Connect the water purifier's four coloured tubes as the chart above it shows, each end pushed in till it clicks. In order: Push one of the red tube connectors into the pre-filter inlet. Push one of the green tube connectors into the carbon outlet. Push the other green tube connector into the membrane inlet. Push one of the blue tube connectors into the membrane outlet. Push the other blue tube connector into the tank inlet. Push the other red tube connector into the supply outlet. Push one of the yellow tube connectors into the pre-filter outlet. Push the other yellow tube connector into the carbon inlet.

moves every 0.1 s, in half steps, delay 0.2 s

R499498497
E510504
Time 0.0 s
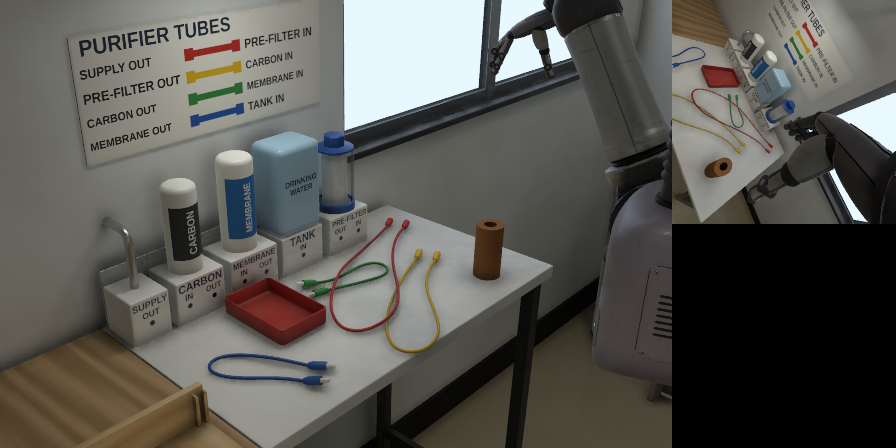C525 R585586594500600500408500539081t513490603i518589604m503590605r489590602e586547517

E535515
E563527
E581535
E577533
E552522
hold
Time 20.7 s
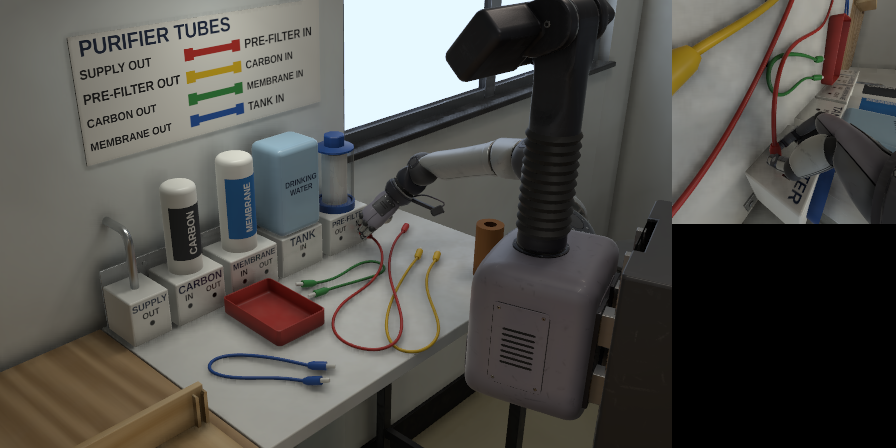C525 R518685634469576557429521433002t513528604i513549606m505538553r491537546e590621573

R484494523
R481494523
R481498523
R484498520t504529485i507468481
hold
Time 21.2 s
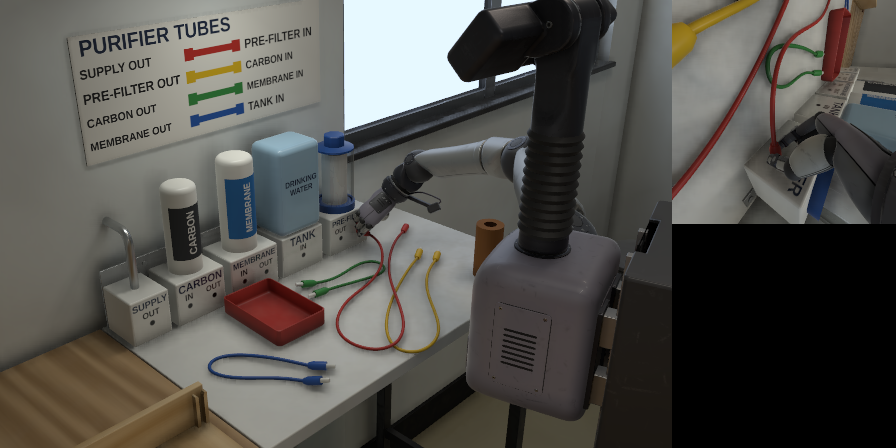C525 R516685637469577556429521433002t514529603i513549606m505538553r491537546e585622574

R487498516
R492500509
R497500503
R501500496
R503500493
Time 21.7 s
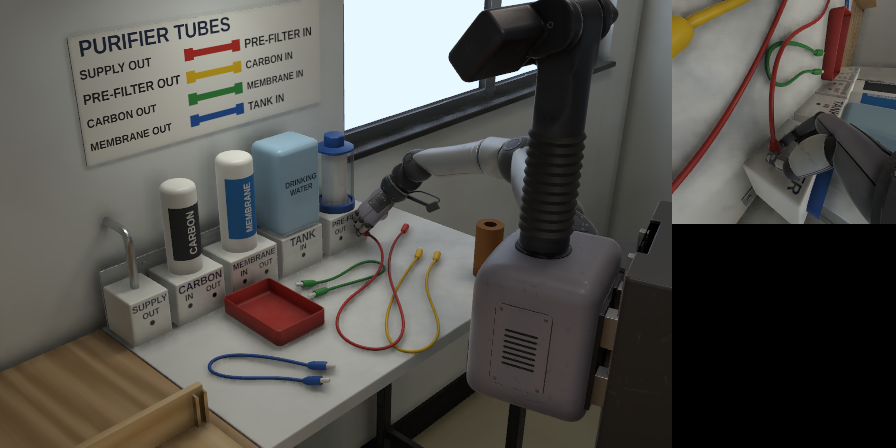C525 R515685637469577556429521433002t516529603i514550606m505538553r491537546e584622574

R501500493
R499500494
hold
Rt503526488i506470484
Rt502522491i505474487
Rt503526489i506472485
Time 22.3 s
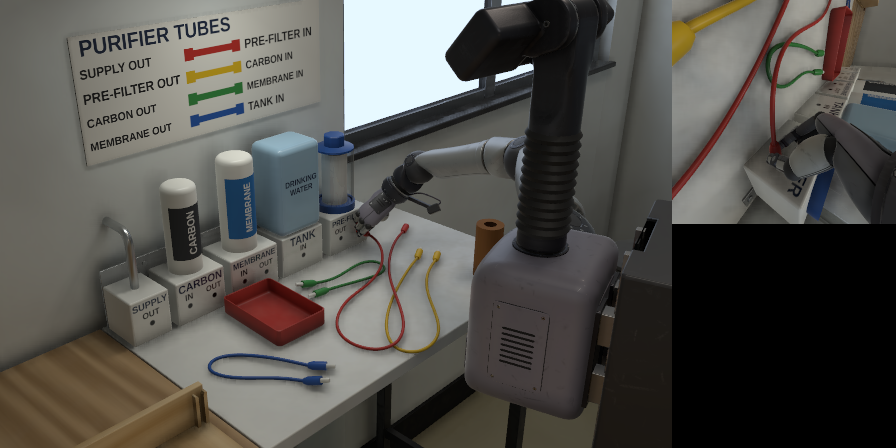C525 R516685637469576557428521434002t514529603i513549606m505538553r491537546e587621574

Rt504529486i507469483
Rt504528487i506471484
Rt504529485i506470482
Rt504531484i507469481
Rt502517494i503483493
Rt500501500i499500500
Rt500498500i500502500
Rt500497500i500503500
R503490493t501497500i500503500
R508476483500502500500t500493500i499508500m500500502r500499502
R511458465498508499500t500490500i500510499m500498504r500498505
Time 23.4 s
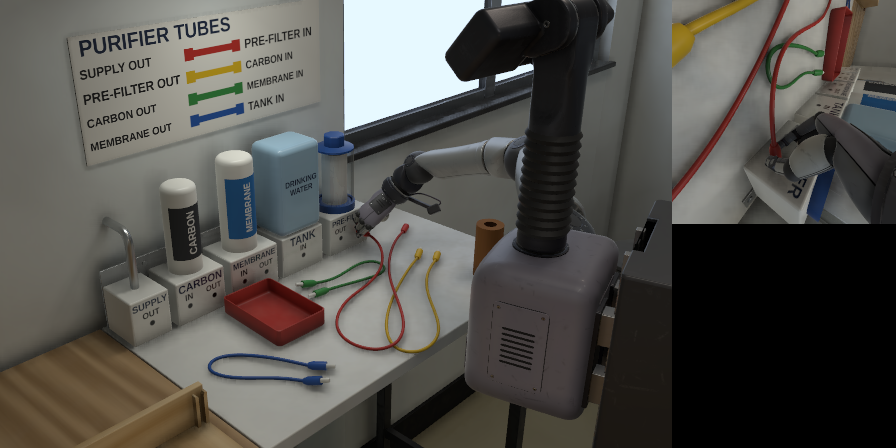C525 R516685636469576557428521434006t513526604i513551606m505538553r491537546e587621573

R508444439496516499500t499494500i500508499m500499506r500498506e574490485
R495440414490530500500m500500503r500498506e583500480
R479444390486546501500m500500505r500499504e576506479
R463452377483556505500m500500504r500500503e554510484
R451462373484564507500m500500504e530510491
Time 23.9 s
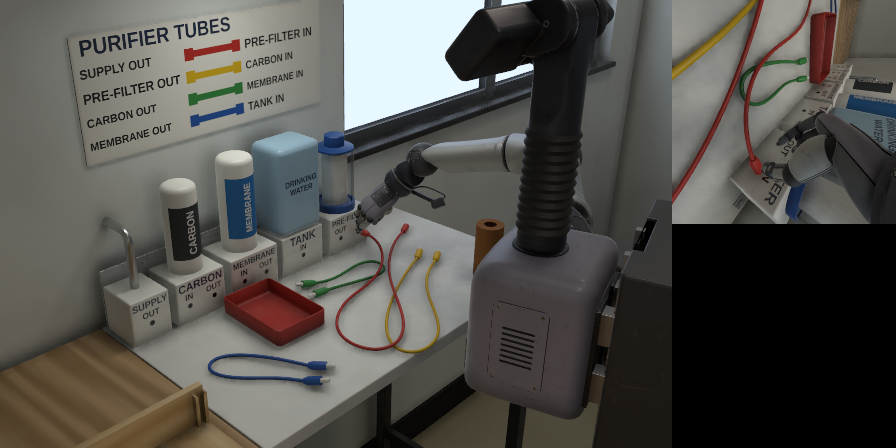C525 R517677626476578557422519441019t513517604i513561605m505537558r491534553e598619571

R447468372482566509500i500499500e504498498
R442474371484570510500e479474504
R439478368486572511500e448446507
R436482363486574514500
R431484356486578517500
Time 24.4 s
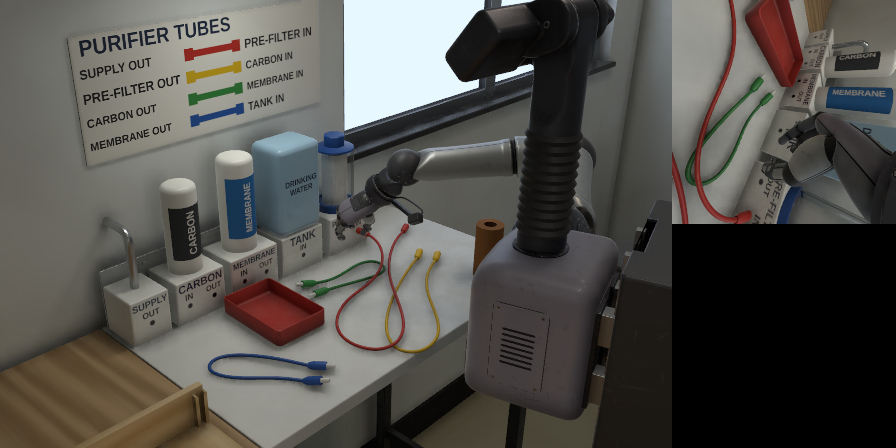C525 R508670600498584554403511479019t513517604i513561605m505537562r491534555e603619569

R429486350485582519500
R427490346488584521500
R430496348490582522500
R435504357492576522500e329458447
R444512375494566523500
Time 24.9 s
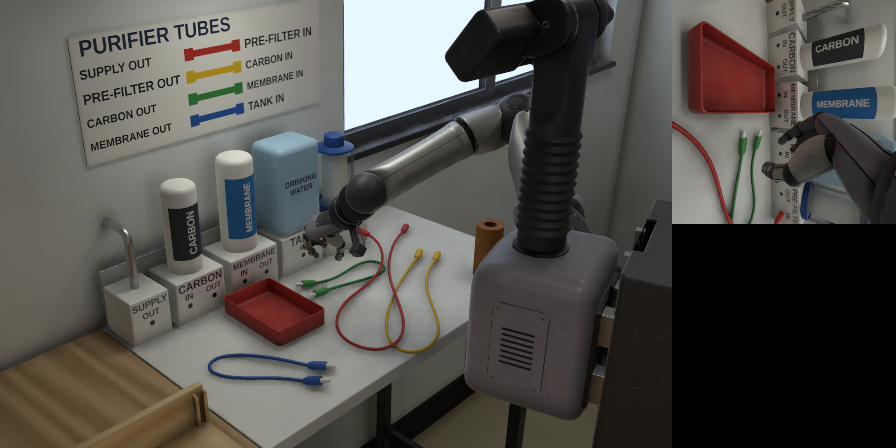C525 R494668571516589542406501534019t513517604i513561605m505537562r491534555e579601568

R456526395496556520500
R466536421497544516500
R481544451498528512500
R492540478
R501528493500506503500
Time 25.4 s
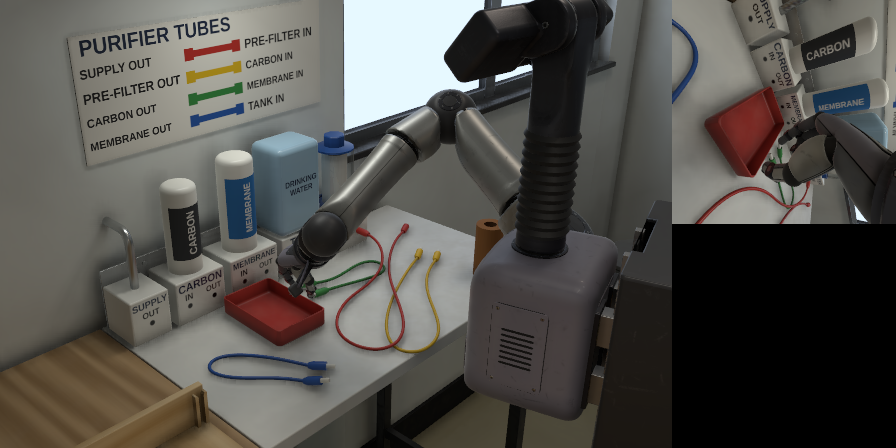C525 R484672548519593531429491570019t513517604i513561605m505537562r491534555e548596557

hold
hold
hold
hold
hold
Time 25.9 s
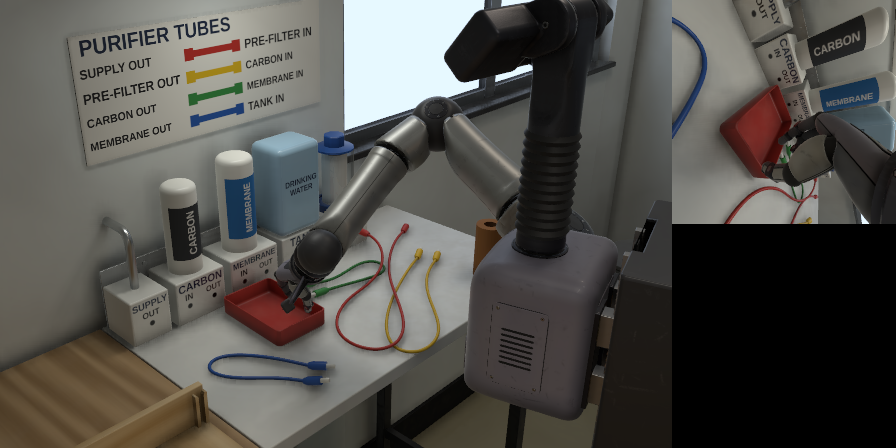C525 R483677546519593531433489573019t513517604i513561605m505537562r491534555e543598555

hold
R501516498
R501532498
R501548498e483530505
R501550498497498500500
R500544497
R501534498
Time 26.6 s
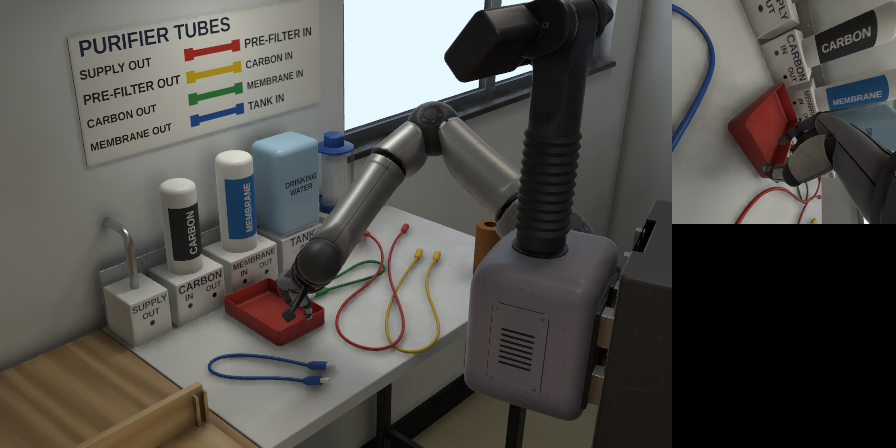C525 R484681547519593531433490573019t513517604i513561605m505537562r491534555e541600555

R500520497500500500500
hold
hold
hold
Rt500503500i500497500
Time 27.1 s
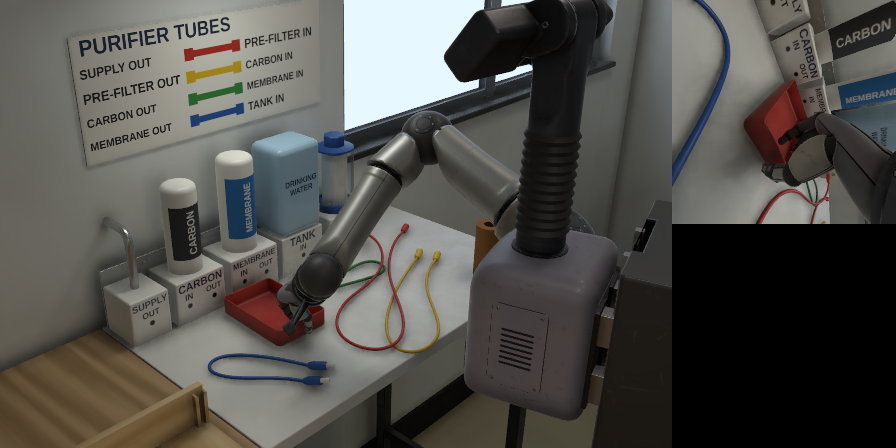C525 R484688547519594530432490573019t513517604i513561605m505537562r491534555e539604556

Rt500504500i500496500
hold
Rt500504500i500496500
Ri500496500
Rt500503500
Rt500503500i500496500
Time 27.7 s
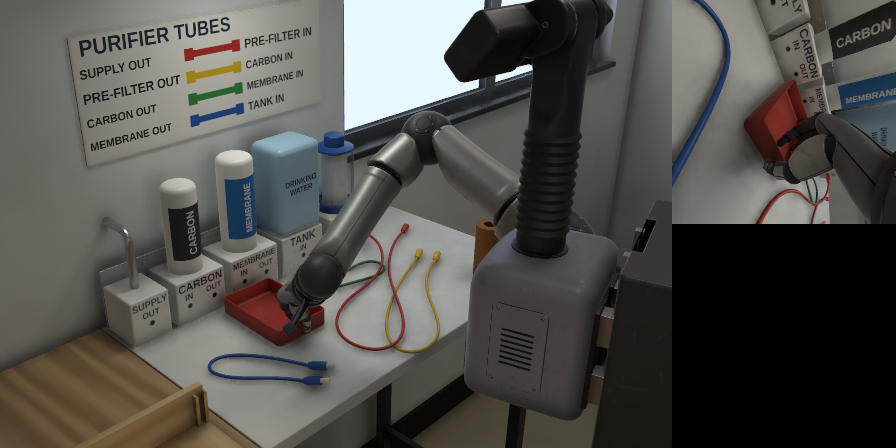C525 R484688547519594530432490573012t513522604i513556605m505537562r491534555e539604556

Rt499503500i500496500
Rt499503500i500496500
Rt499503500i500496500
Rt500504500i500496500
Rt500504500i500496500
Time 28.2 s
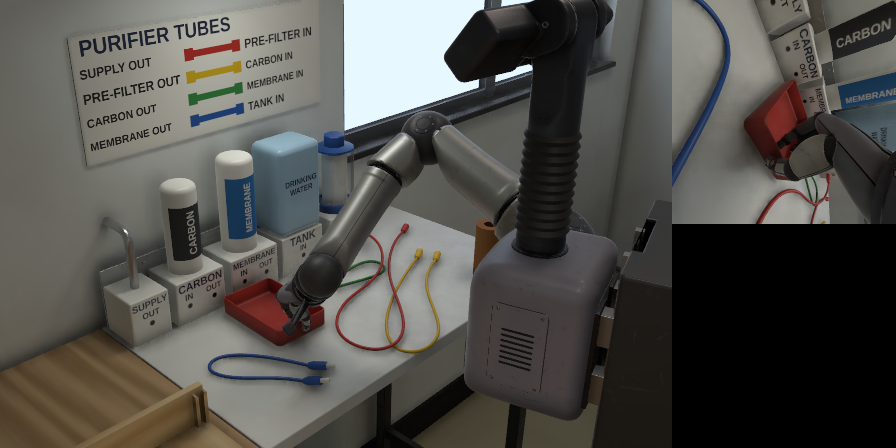C525 R484688547519594530432490573005t513526604i513551605m505537562r491534555e539604556

Rt500504500i500495500
Rt500504500i501495500
Rt500504500i501495500
Rt500504500
Rt500503499i500497499
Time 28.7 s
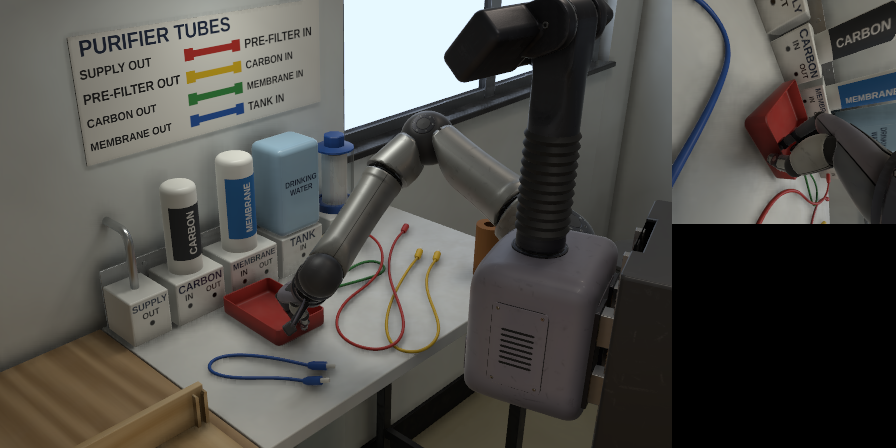C525 R484688547519594530432490573000t513531604i514545606m505537562r491534555e539604556

Rt501508497i501491496m500500498r500500499
Rt501513495i502487494m500500497r500500497
Rt502513495i503487494
Rt501514495i502487495m500500497
Rm500500497r500500498
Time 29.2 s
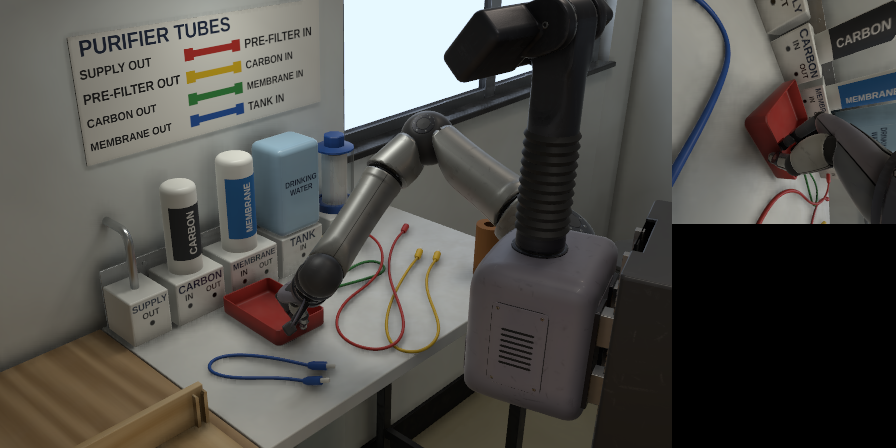C525 R484688547519594530432490573000t513532604i514543605m505537560r491534553e539604556

Rt499513495i495487494r500500498
Rm500500497r500500498
Rt501514494i495488494r500500498
hold
Rt505514495i499489495m500500498r500501498
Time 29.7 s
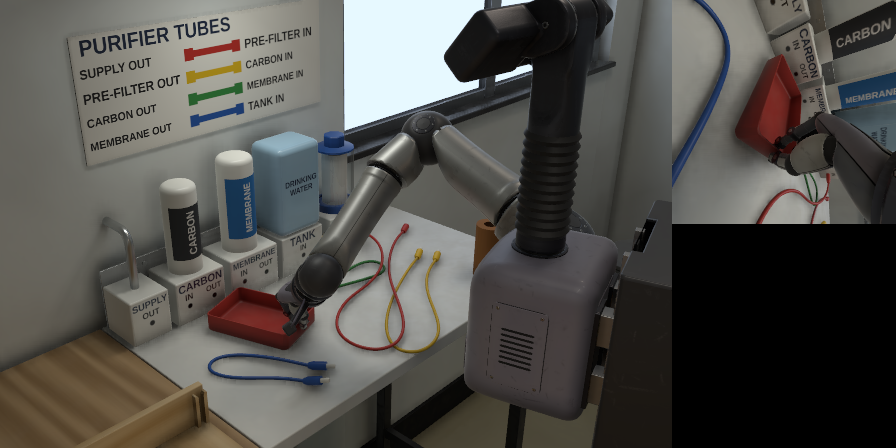C525 R484688547519594530433490573000t513532604i519541605m505537557r491534551e539604556

R505498494
R512498489
R518498481t507514494i501490495m500501499r500501498
R524498473
R527498470
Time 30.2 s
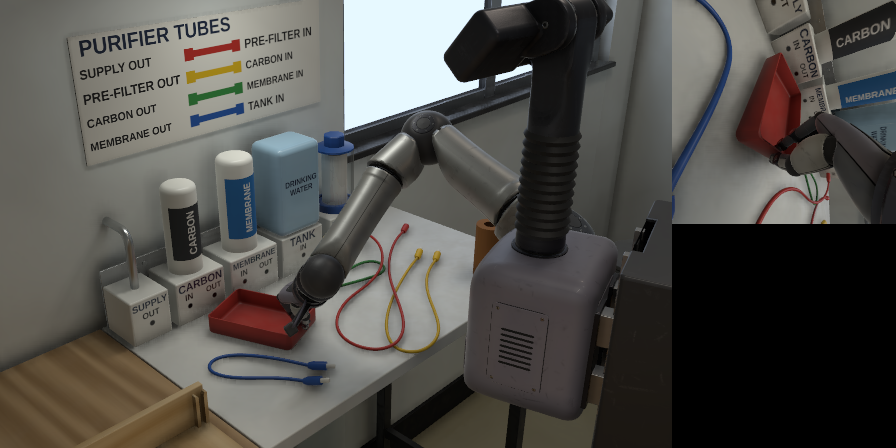C525 R484688546519594530432490573000t511532604i515542605m505537554r491535548e539604556

R528498471
R525498476
R519498480
R513498484
R508498491
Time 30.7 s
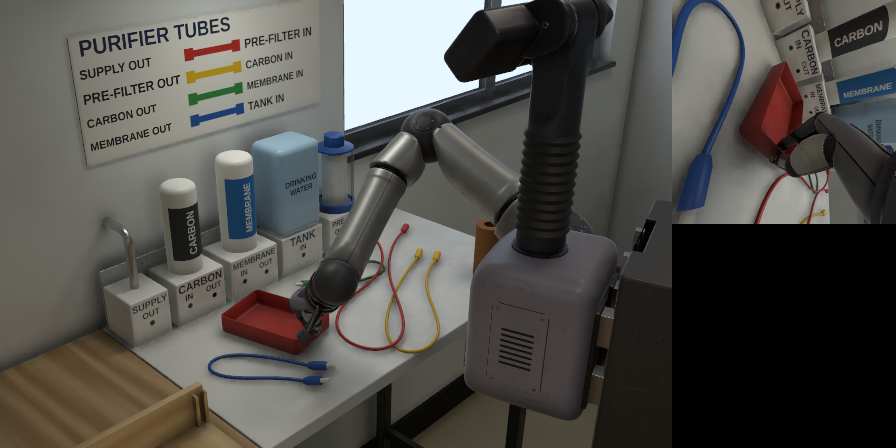C525 R489688541518594530432490573000t511533603i514542605m505538553r491536547e539603555

hold
hold
Rt507514495
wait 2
R501500496500510500500
R501500496500522500500
R502500494500532500500e482516493
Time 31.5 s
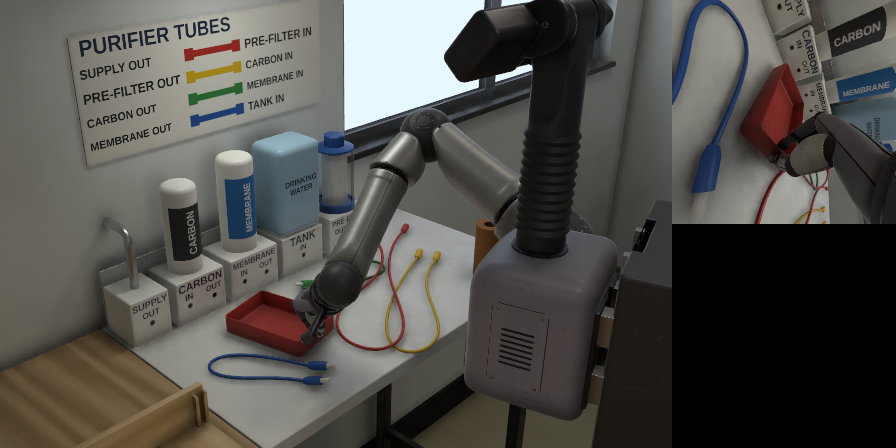C525 R491688539519594530432490573000t512532604i514542605m505538553r491536547e539603555

R501498496502534501500
R503498497501532498500
R503498497501526498500
hold
R501498496500508500500
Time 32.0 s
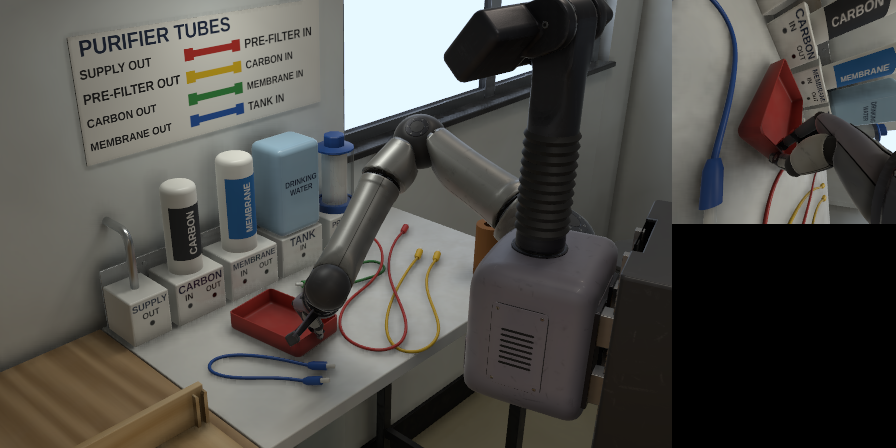C525 R491688539523594526446490583000t512532604i514542605m505538553r491536547e535605553

hold
hold
hold
Rt504507498i501494498
Rt500499500i500499500
Rt500499500i500502500
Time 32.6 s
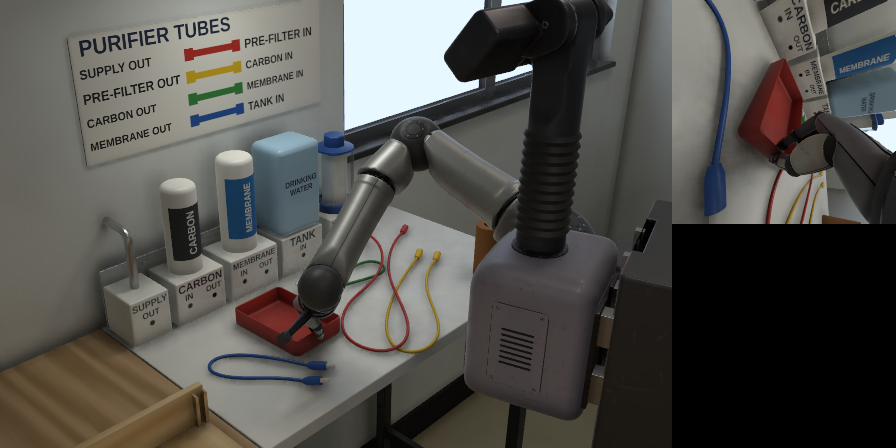C525 R491688538526594524454490588000t512532604i514543605m505538553r491536547e534606552

R500496497t500497500i499503500
R499482494t501497500i500504500
R498466493497500503500t501492500i499510500m500500502r500499502
R501446508491496511500t501488500i499515500m500501503r500499504
R505434532482494522500t501490500m500499505r500499504
R513438570474490535500i499509500m500499503r500499505e641482583
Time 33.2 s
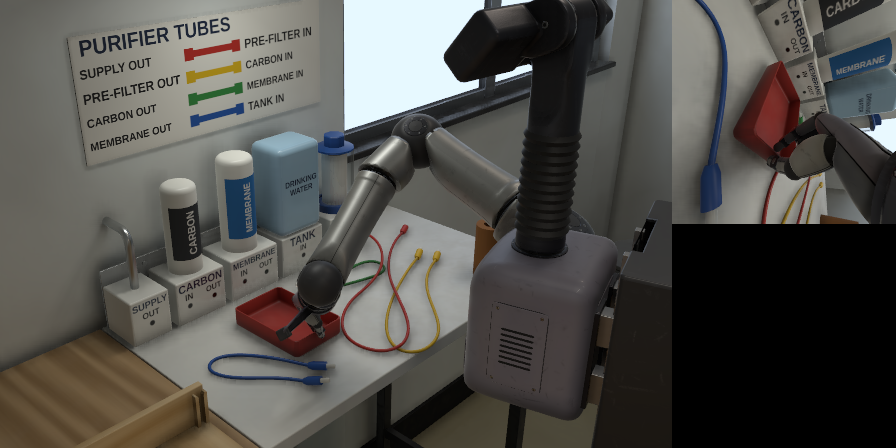C525 R491685538525594523454491588005t512526604i514549605m505538554r491535547e535605552

R521448602465488546500m500498504r500499505e690512600
R527466625457486556500m500500504e731554600
R530478638454484560500m500500504r500500503e748592575
R533490640452484562500
R532498639454486560500
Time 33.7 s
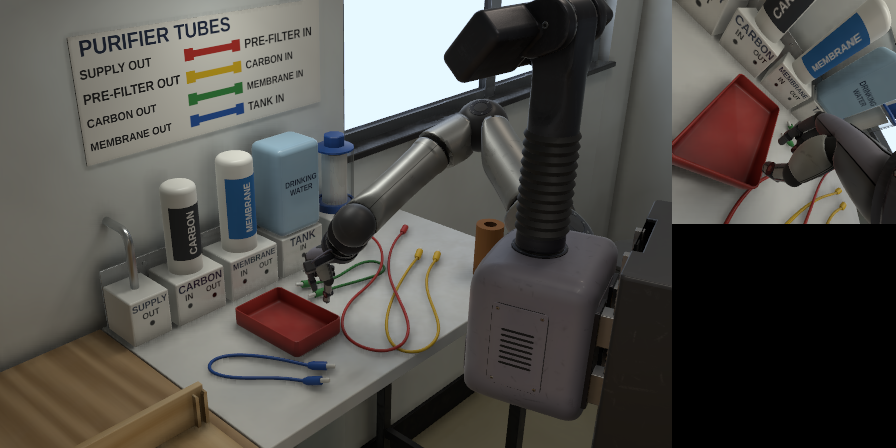C525 R493675552500600506450495586018t513518604i513561605m505536559r491534554e564603567

R530508628457488556500
R526516614461490551500
R520524593466492545500
R514532575471496539500
R502536548481498526500
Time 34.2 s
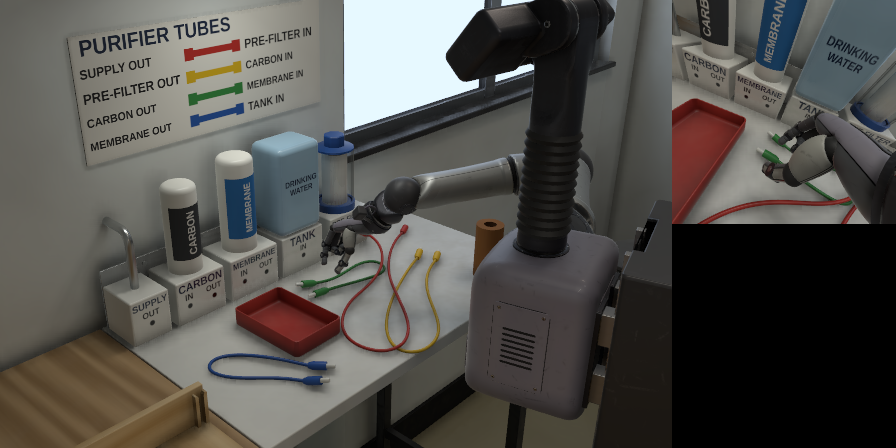C525 R499675580460586470441501581019t513518604i513561605m505537562r491534556e603625570

R497538523490500515500
R493526505
R496516499
hold
hold
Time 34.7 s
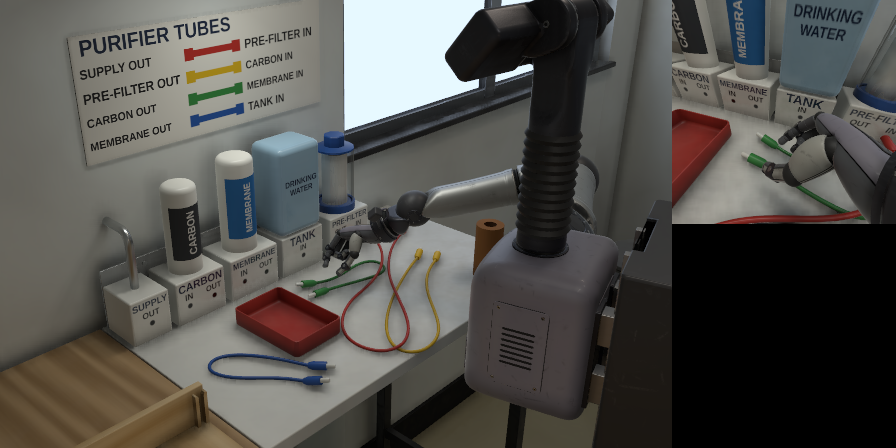C525 R499682588448575460440500580019t513518604i513561605m505537562r491534556e606629569

hold
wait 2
R493510492499498502500
R487522487
R480534484497498503500
R478538482
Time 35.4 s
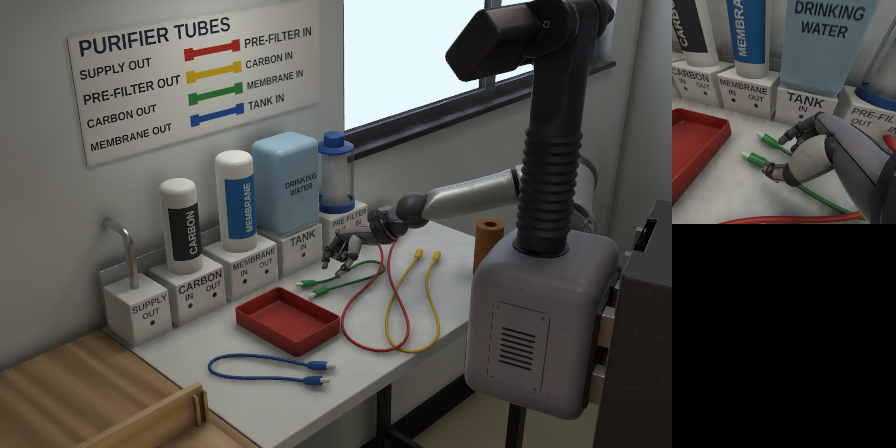C525 R499682588448575460440500580019t513518604i513561605m505537562r491534556e605628569

R480538484499498504500
R484534485
R487528487
R490520490
R493512492
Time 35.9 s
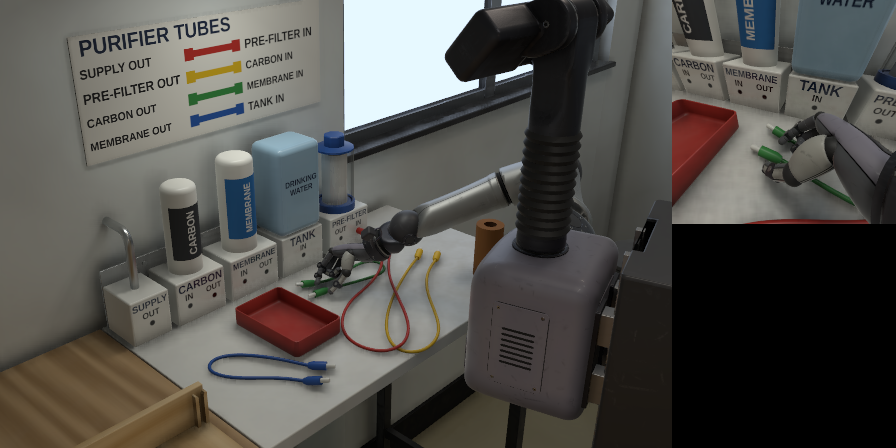C525 R494690585446574458439500579019t513518604i513561605m505537562r491534556e599626572

hold
hold
hold
Rt499500501
hold
Rt499504500i500496500
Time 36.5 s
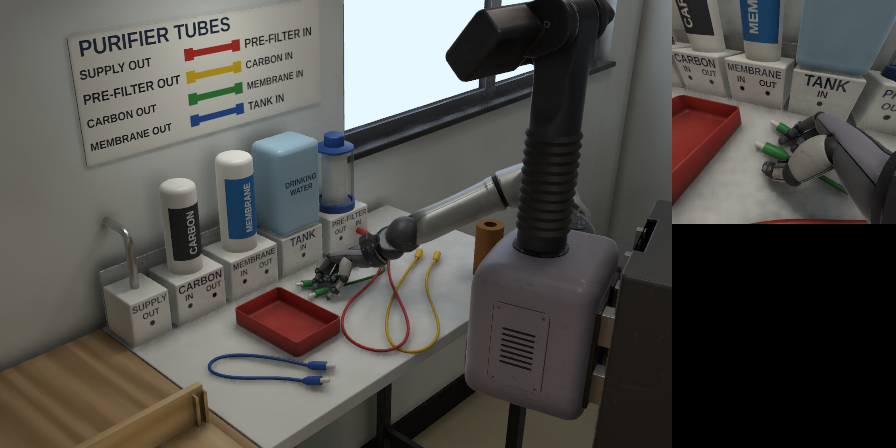C525 R493692584446573458439500579018t513518604i513561605m505537562r491534556e597628572

Rt499505500
Rt499505500i500496500
Rt499505500i500496500
Rt499505500i500496500
Rt499505499i500496500
Rt499505500i500496500
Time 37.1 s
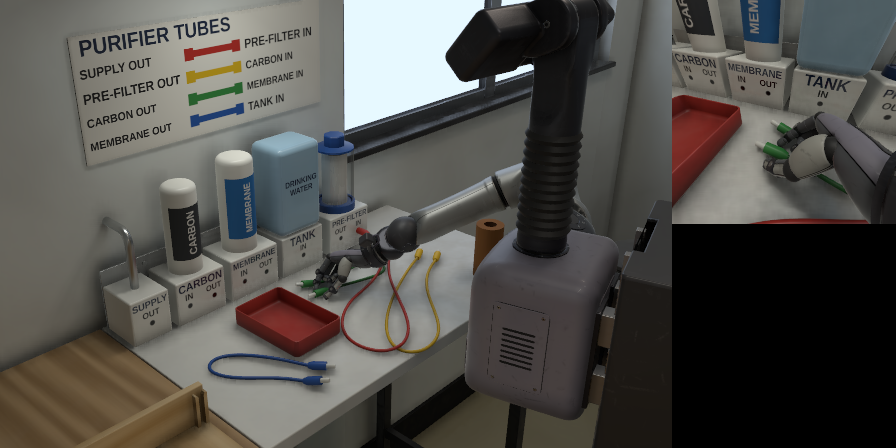C525 R493692584446573458439500579011t514523605i513557605m505537562r491534556e597628572

Rt498505500i500496500
Rt499504500i500495500
Rt499505500i501495500
R500502500t499506498i501495498
Rt500515494i502486494m500500498r500500498
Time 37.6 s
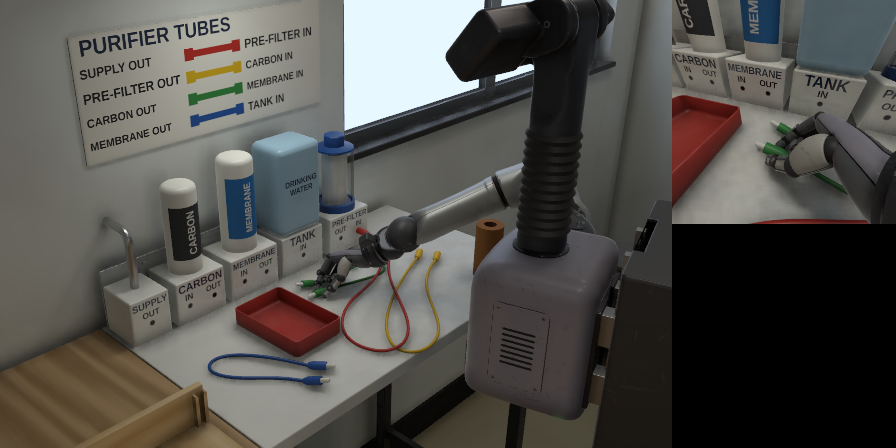C525 R493692584446573458439500579004t514528605i513552606m505537562r491534556e597628572

Rt501524489i503478490m500500497
Rt501525488i504477489r500500497
Rt501524489m500500497
Rm500500497r500500498
Rr500500498
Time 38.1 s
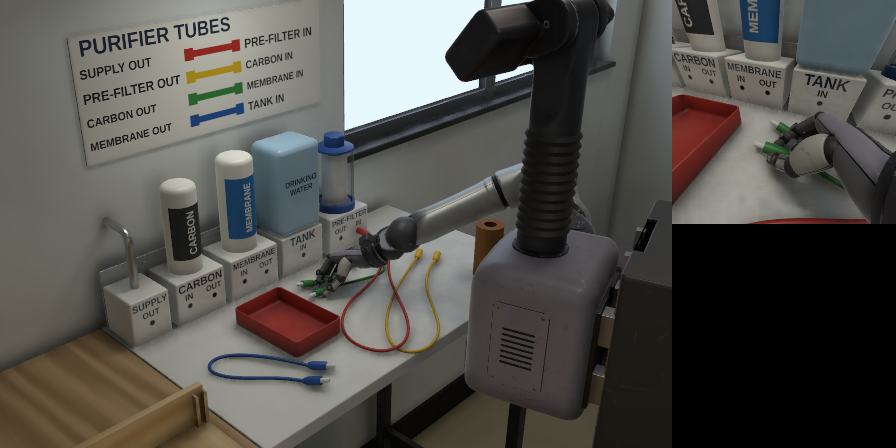C525 R493693584446573458439500579001t514530604i516551605m505537559r491534554e597628572

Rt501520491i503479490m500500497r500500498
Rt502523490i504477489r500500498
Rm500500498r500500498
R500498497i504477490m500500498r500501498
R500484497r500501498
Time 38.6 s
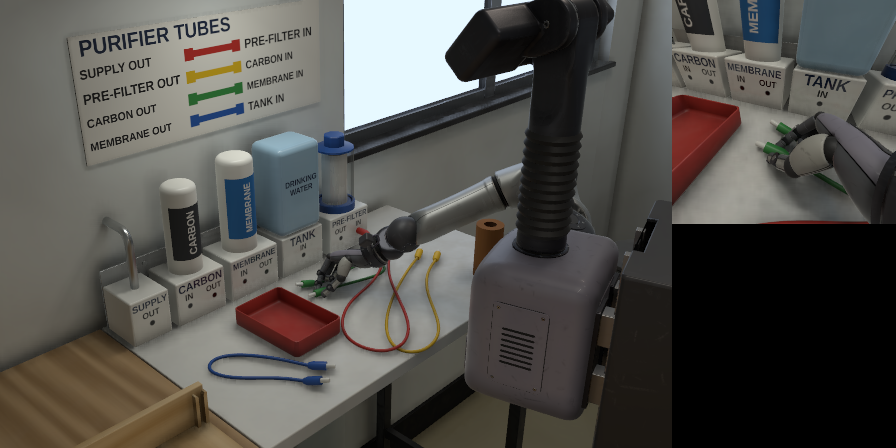C525 R493693584446573458439500579001t514530604i513551605m506537555r491534550e597628572

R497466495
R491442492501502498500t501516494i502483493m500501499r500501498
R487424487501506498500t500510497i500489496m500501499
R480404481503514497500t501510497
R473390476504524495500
